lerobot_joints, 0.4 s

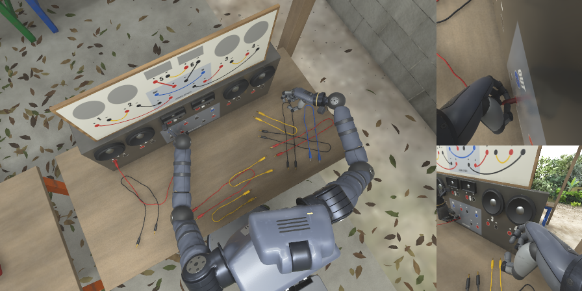R joints 0 50 14 89 101 -62 -25, 507 -405 205, 14 57 -81, 93 21 31, 11, tips 17 29 106, 18 65 108, 6 43 74, -10 40 66, -22 40 59. L joints 35 3 -32 69 13 -80 142, 647 63 58, 50 -57 -65, 10 -71 70, 0, tips 13 -38 105, 18 -58 108, 6 -45 63, -10 -43 56, -22 -42 51. Torso joints 805. Base. Camera 171 118 1355, 25 -13 -96, -47 -88 0
{"right_j1.pos": -0.1, "right_j2.pos": 50.4, "right_j3.pos": 14.3, "right_j4.pos": 89.2, "right_j5.pos": 100.7, "right_j6.pos": -62.0, "right_j7.pos": -25.3, "right_grip.pos": 11, "right_thumb_x.pos": 17.4, "right_thumb_y.pos": 28.9, "right_thumb_z.pos": 106.2, "right_index_x.pos": 17.5, "right_index_y.pos": 65.5, "right_index_z.pos": 107.9, "right_middle_x.pos": 6.2, "right_middle_y.pos": 43.4, "right_middle_z.pos": 74.0, "right_ring_x.pos": -10.1, "right_ring_y.pos": 40.2, "right_ring_z.pos": 66.2, "right_little_x.pos": -21.5, "right_little_y.pos": 39.5, "right_little_z.pos": 59.3, "left_j1.pos": 35.2, "left_j2.pos": 3.4, "left_j3.pos": -31.5, "left_j4.pos": 69.4, "left_j5.pos": 12.7, "left_j6.pos": -80.4, "left_j7.pos": 142.4, "left_grip.pos": 0, "left_thumb_x.pos": 13.0, "left_thumb_y.pos": -38.5, "left_thumb_z.pos": 104.6, "left_index_x.pos": 18.2, "left_index_y.pos": -58.2, "left_index_z.pos": 108.2, "left_middle_x.pos": 6.5, "left_middle_y.pos": -44.8, "left_middle_z.pos": 62.7, "left_ring_x.pos": -9.7, "left_ring_y.pos": -43.2, "left_ring_z.pos": 55.6, "left_little_x.pos": -21.9, "left_little_y.pos": -41.8, "left_little_z.pos": 50.8, "t1.pos": 805.1, "forward.pos": 0.0, "left.pos": 0.0, "turn_left.pos": 0.0}

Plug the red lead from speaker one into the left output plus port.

{"right_j1.pos": 0.0, "right_j2.pos": 50.4, "right_j3.pos": 14.3, "right_j4.pos": 89.0, "right_j5.pos": 100.7, "right_j6.pos": -62.0, "right_j7.pos": -25.5, "right_grip.pos": 11, "right_thumb_x.pos": 17.1, "right_thumb_y.pos": 28.5, "right_thumb_z.pos": 106.8, "right_index_x.pos": 16.8, "right_index_y.pos": 65.6, "right_index_z.pos": 108.0, "right_middle_x.pos": 6.4, "right_middle_y.pos": 43.5, "right_middle_z.pos": 74.4, "right_ring_x.pos": -10.2, "right_ring_y.pos": 40.3, "right_ring_z.pos": 66.0, "right_little_x.pos": -21.1, "right_little_y.pos": 39.5, "right_little_z.pos": 59.7, "left_j1.pos": 35.2, "left_j2.pos": 4.6, "left_j3.pos": -32.8, "left_j4.pos": 70.5, "left_j5.pos": 14.4, "left_j6.pos": -80.4, "left_j7.pos": 141.4, "left_grip.pos": 0, "left_thumb_x.pos": 17.5, "left_thumb_y.pos": -30.2, "left_thumb_z.pos": 105.9, "left_index_x.pos": 17.3, "left_index_y.pos": -64.0, "left_index_z.pos": 107.2, "left_middle_x.pos": 6.5, "left_middle_y.pos": -41.8, "left_middle_z.pos": 72.2, "left_ring_x.pos": -9.7, "left_ring_y.pos": -39.0, "left_ring_z.pos": 63.0, "left_little_x.pos": -21.9, "left_little_y.pos": -40.6, "left_little_z.pos": 55.9, "t1.pos": 805.4, "forward.pos": 0.0, "left.pos": 0.0, "turn_left.pos": 0.0}
